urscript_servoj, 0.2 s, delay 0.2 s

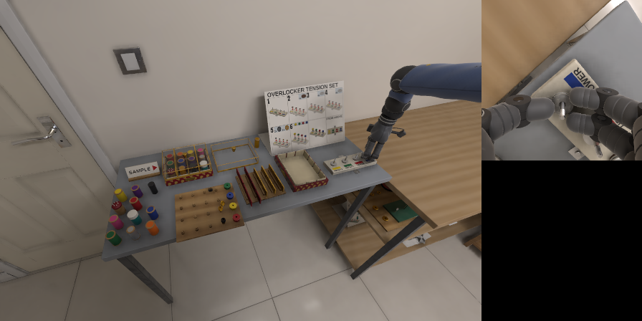R joints 106 47 -127 75 -68 16 -38, 873 -536 31, 1 0 -100, -92 39 -1, 13, tips 0 -19 159, 15 17 160, -15 16 160. Torso joints 654. Base. Head 4 43. Camera 140 -2 654, 72 6 -69, 7 -100 -1
servoj([1.8558, 0.8181, -2.2168, 1.3174, -1.1832, 0.2865, -0.6708])
rq_move(233)
set_thumb([0.000, -0.019, 0.159])
set_index([0.015, 0.017, 0.160])
set_middle([-0.015, 0.016, 0.160])
set_torso([0.654])
set_base([0.000, 0.000, 0.0000])
set_head([0.0734, 0.7551])

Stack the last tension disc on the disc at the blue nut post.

rq_move(227)
set_thumb([0.000, -0.022, 0.159])
set_index([0.015, 0.019, 0.160])
set_middle([-0.015, 0.018, 0.160])
set_base([0.000, 0.000, 0.0002])
set_head([0.0723, 0.7545])
